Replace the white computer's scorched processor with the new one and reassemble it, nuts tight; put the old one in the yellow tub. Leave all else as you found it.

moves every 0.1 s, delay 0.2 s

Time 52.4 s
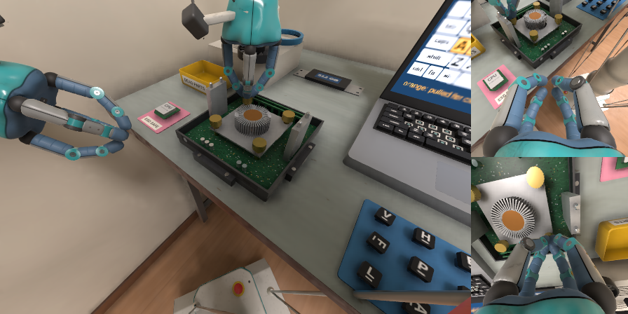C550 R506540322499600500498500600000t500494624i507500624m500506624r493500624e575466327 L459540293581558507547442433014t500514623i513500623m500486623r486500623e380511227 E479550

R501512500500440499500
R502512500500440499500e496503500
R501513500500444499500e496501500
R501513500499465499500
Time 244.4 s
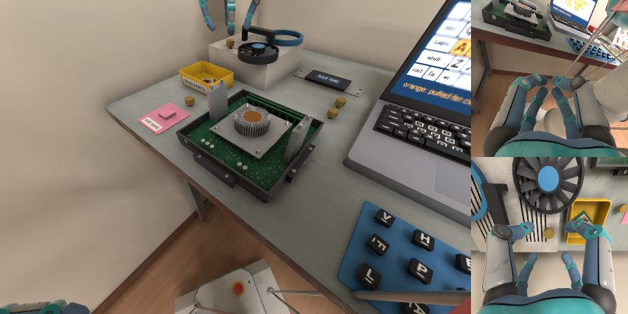C550 R497527371500600499400500491062t500462623i538500623m500538623r462500623e549453324 L468549243581527552541411481013t500514623i513500624m500487624r487500623e387515157 E479550

R500502499t500503500i497500500m500496500r504500500
R501504499t500511500i489500500m500488500r512500500
R501506499
R501508499t500511500i489500500m500488500r512500500
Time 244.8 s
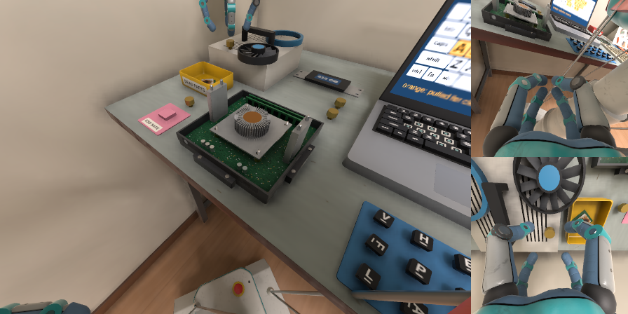C550 R497527371500600500400500491061t500463623i538500623m500537623r463500623e549453324 L468549243581527552541411481013t500514623i513500624m500487624r487500623e387515157 E479550

R500509499t500503500i497500500m500498500r502500500
R500509499t500505499i493500498m500492498r508500498
R500507499t500502500i498500500m500497500r503500500
R500506499t500504500i497500500m500496500r504500500
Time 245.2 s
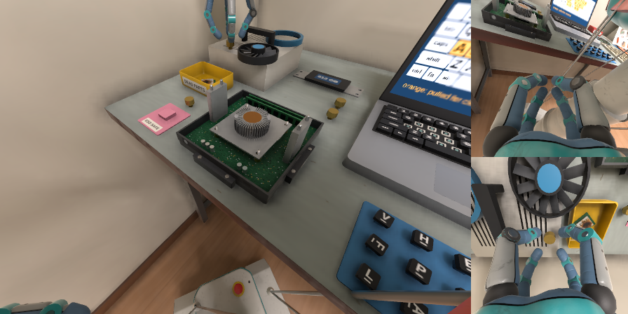C550 R497531370500600500400500491037t500475623i526500623m500525623r475500623e549456325 L468549243581527552541411481013t500514623i513500624m500487624r487500623e387515157 E479550

R500504500t500503501i498500501
R500503500t500501500m500500501r500500501
Rt500506498i491500497m500490496r510500496
Rt500501500i498500500m500499500r501500500
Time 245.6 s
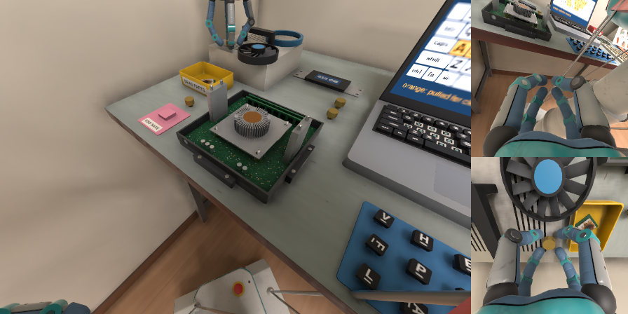C550 R497534370500600500400500491030t500478623i523500623m500521623r479500623e548458325 L468549243581527552541411481013t500514623i513500624m500487624r487500623e387515157 E479550

Rt500505498i494500497m500493497r507500497
Rt500498501i502500502m500504502r496500502
Rt500502501i499500501m500499501r501500501
Ri499500502m500499502r501500502
Rt500503501i497500501m500497501r503500501
R501499499t500504500i496500500m500496500r504500500
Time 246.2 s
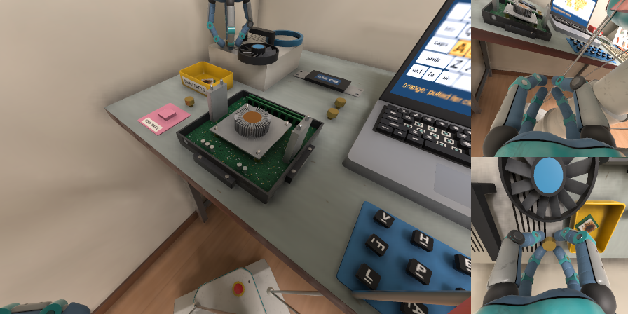C550 R497535370500600500400500491021t500482623i518500623m500517623r483500623e548458325 L468549243581527552541411481013t500514623i513500624m500487624r487500623e387515157 E479550

Rt500505500i495500500m500495500r505500500
Rt500505500i495500500m500495500r505500500
Rt500501499i498500499m500498499r502500499
Rt500505496i492500495m500491495r508500495
Rt500510494i486500492m500485491r514500491
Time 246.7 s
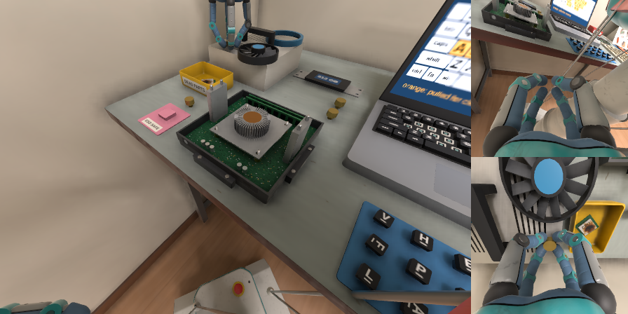C550 R497535370500600500400500491015t500486624i515500624m500515624r486500624e548458325 L468549243581527552541411481013t500514623i513500624m500487624r487500623e387515157 E479550

Rt500512494i484500491m500483490r517500490
R500497499
R500492499r515500492
R500488498500498500500
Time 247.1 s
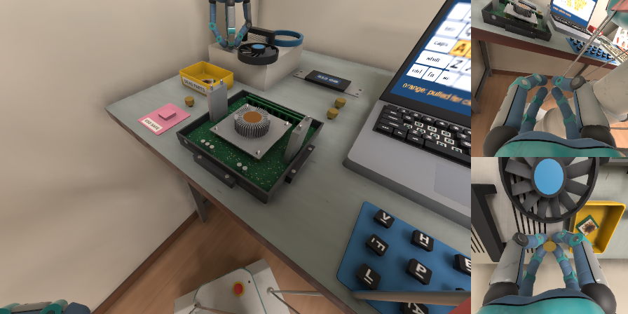C550 R497535370500600500400500491013t500487623i514500623m500513623r487500622e548458325 L468549243581527552541411481013t500514623i513500624m500487624r487500623e387515157 E479550

R500486490500492500500
R499487481500486500500
R498489472500479500500
R498492464500472500500e513482500
